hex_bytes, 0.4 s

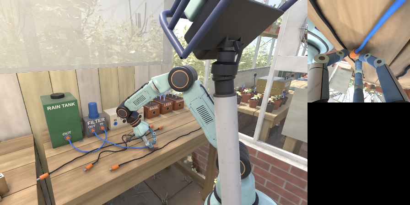R -4 502 768, 56 83 3, -3 -2 100, 19, tips 0 -36 146, 8 4 147, -7 4 147. Base. Camera 527, 0 32 95, 100 -1 0

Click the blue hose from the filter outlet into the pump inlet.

8447FE866800800800DC48008177FE82680A81A800800800800800800
